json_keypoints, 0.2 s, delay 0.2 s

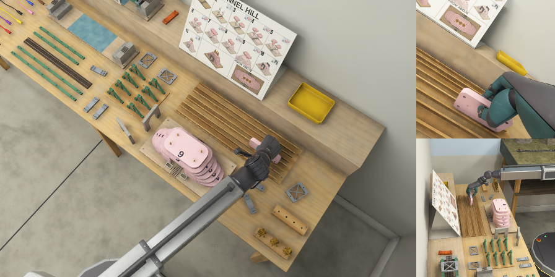R 962 -61 65, 16 15 -98, 98 5 17, 11, tips 15 35 121, 21 60 122, 4 61 122, -12 62 119, -27 75 108. Base. Camera 463 -206 1386, 27 23 -93, 66 -75 0
{"arm": {"points": [942.4, -78.5, 181.8, 946.5, -61.8, 62.1, 976.6, -60.3, 67.2], "thumb": [15.1, 34.6, 121.1], "index": [20.6, 59.8, 122.2], "middle": [4.3, 60.6, 122.0], "ring": [-12.2, 61.9, 118.5], "little": [-27.2, 74.8, 107.6]}, "base": [0.0, 0.0, 0.000]}

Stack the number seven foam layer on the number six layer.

{"arm": {"points": [921.6, -41.3, 242.6, 930.9, -46.1, 122.7, 950.0, -40.8, 125.6], "thumb": [16.5, 47.6, 116.4], "index": [20.2, 50.7, 119.6], "middle": [4.4, 57.2, 120.8], "ring": [-12.1, 61.5, 118.4], "little": [-27.2, 75.1, 108.0]}, "base": [-0.1, -0.1, 0.000]}
